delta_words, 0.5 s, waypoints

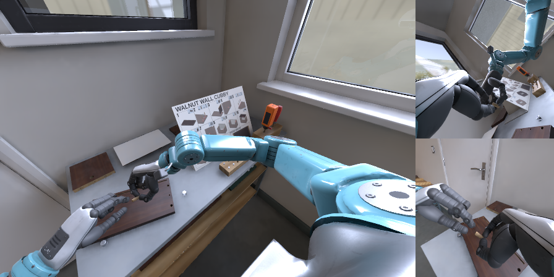R -200 391 202, -29 82 -50, -87 0 50, 0, tips 18 37 106, 19 54 108, 6 45 64. L -217 358 166, 38 56 74, -28 83 -49, 7, tips 15 -31 124, 15 -62 125, 6 -44 74. Base. Head -35 39. Camera 1301, 0 63 77, 100 0 0

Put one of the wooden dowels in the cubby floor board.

R tipaway 0 open 1t501503499i501496498m500500500 L right 2 down 2 away 4 tipaway 1 ccw 1 open 2t500501500i500499500m500500501
